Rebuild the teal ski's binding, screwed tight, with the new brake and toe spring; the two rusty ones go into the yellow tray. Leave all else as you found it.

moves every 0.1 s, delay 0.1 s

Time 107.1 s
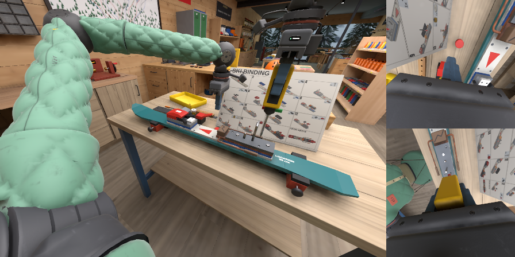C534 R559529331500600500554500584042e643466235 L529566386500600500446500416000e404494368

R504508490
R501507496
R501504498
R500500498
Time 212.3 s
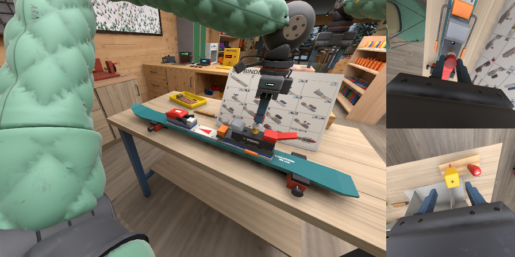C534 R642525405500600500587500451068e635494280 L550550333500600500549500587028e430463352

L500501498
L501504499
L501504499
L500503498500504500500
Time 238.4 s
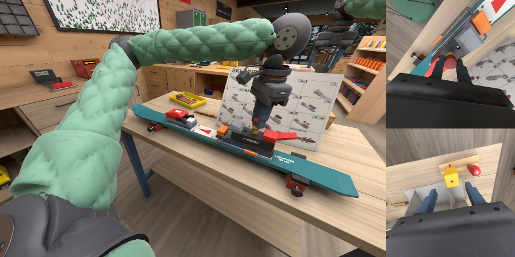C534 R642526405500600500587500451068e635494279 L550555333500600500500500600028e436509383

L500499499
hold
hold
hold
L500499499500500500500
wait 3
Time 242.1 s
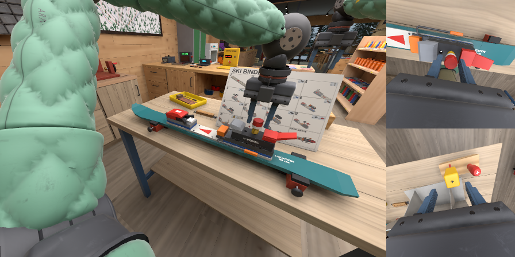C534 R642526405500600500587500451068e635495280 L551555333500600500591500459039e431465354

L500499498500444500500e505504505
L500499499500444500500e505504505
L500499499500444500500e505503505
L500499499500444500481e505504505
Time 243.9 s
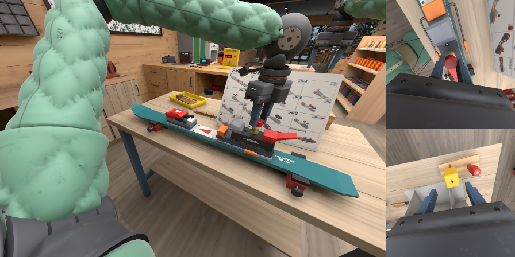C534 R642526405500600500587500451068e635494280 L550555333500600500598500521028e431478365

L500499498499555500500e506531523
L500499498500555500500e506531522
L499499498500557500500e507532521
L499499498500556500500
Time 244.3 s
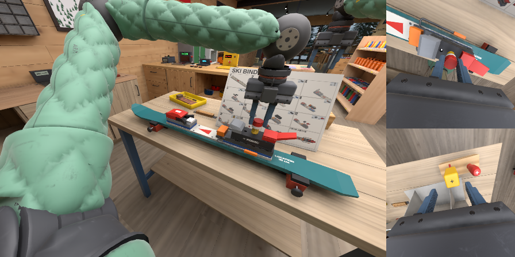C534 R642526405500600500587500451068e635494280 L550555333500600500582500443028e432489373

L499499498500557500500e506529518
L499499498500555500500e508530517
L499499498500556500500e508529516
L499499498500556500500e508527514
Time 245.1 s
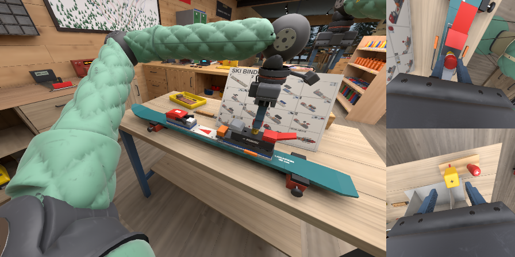C534 R642526405500600500587500451068e635494279 L550555333500600500437500423028e435507382

L499499498500550500500
L499499498500551500500e502503501
L499499498500551500500
L499499498500551500500
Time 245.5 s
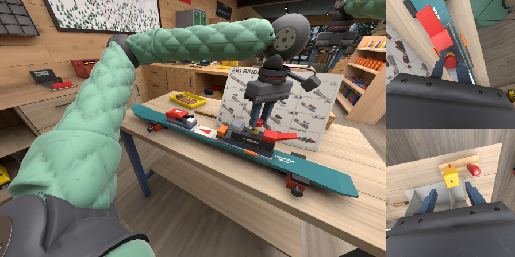C534 R642526405500600500587500451068e635494279 L550555333500600500401500485028e435507382

R500499498 L500499499500490500500e502502501
L500499499500468500500
hold
hold
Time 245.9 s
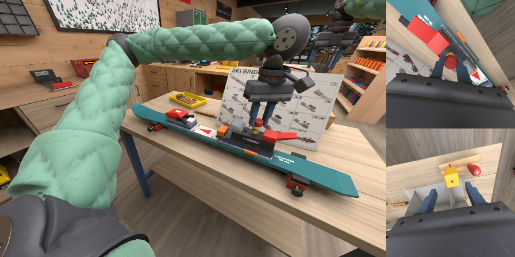C534 R642526405500600500587500451068e635494280 L551555333500600500401500487028e435506382

hold
L500499499500501500500
L500499499500503500500e501496498
L500499499500507500500e499489495
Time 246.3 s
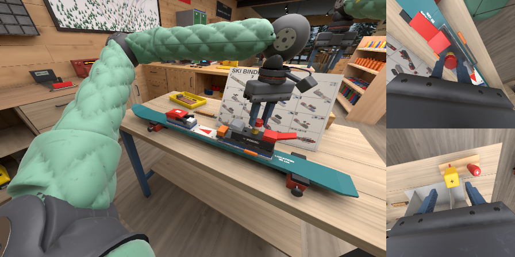C534 R642526405500600500587500451068e635494280 L551555333500600500401500488028e435505381

L500499499501511500500e499486494
L500499499501513500500e499486493
L500499499500514500500e499486493
L500499499500514500500e499486493
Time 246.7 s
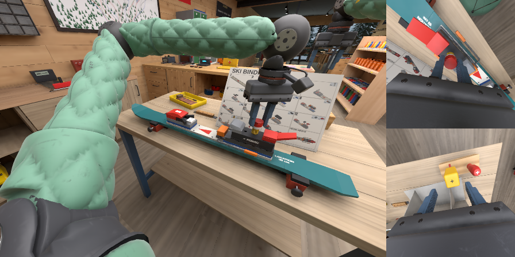C534 R642526405500600500587500451068e635495280 L551555333500600500400500504028e433497378

L500499499500514500500e500487493
L500499499501510500500e501490494
L500499499501507500500e502493496
hold
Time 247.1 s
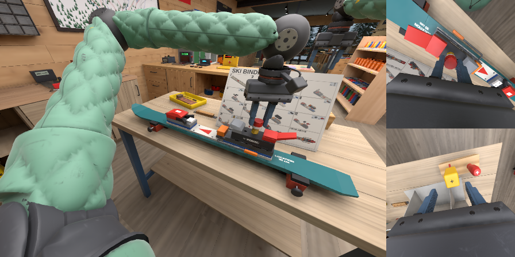C534 R642526405500600500587500451068e635495280 L551555333500600500402500518028e432491374

L500499498500503500500
hold
hold
L500499499500502500519
hold
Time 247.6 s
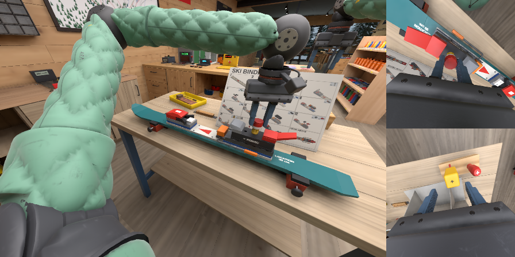C534 R642526405500600500587500451068e635494280 L551555333500600500402500519028e432491374

hold
hold
hold
hold
L500490498
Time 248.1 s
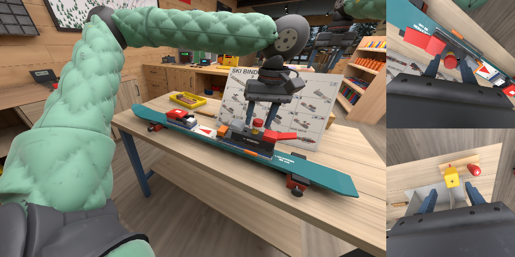C534 R642526405500600500587500451068e635494280 L551555333500600500402500520047e432491374

L500481498
L501471498
L501464498
L500460498e501492495
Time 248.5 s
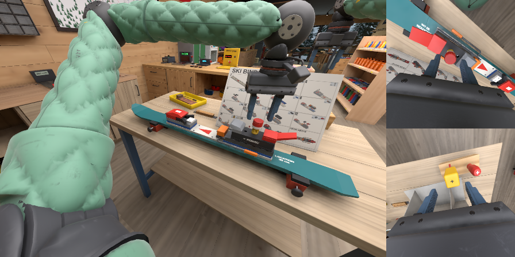C534 R642526405500600500587500451068e635494280 L551547333500600500402500520047e431486371

L500461498e502493496
L500469499e503495497
L500477499
L501488498
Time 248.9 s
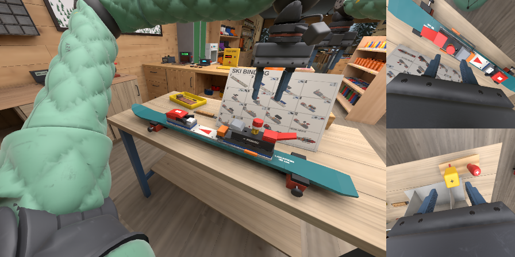C534 R642526405500600500587500451068e635495280 L550532333500600500402500520047e430483368

hold
hold
hold
hold
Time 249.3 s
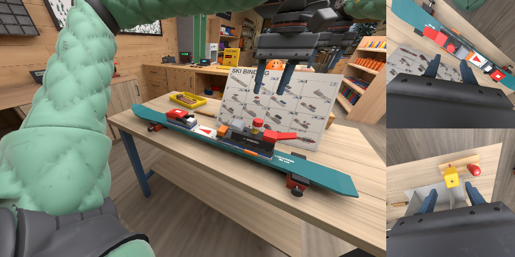C534 R642526405500600500587500451068e635495280 L551530333500600500402500520047e430482368

hold
hold
hold
hold
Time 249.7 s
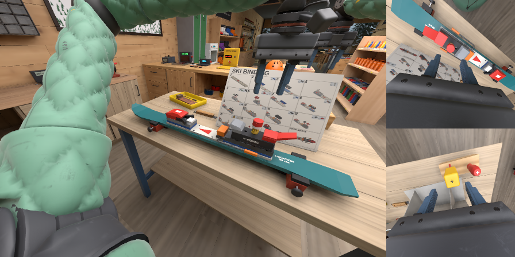C534 R642526405500600500587500451068e635494280 L551530333500600500402500520047e430482368

hold
hold
hold
hold
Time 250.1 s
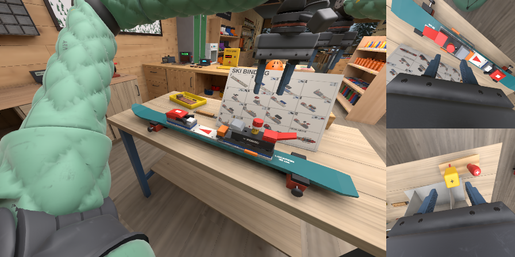C534 R642526405500600500587500451068e635494280 L551530333500600500402500520047e430482368

done
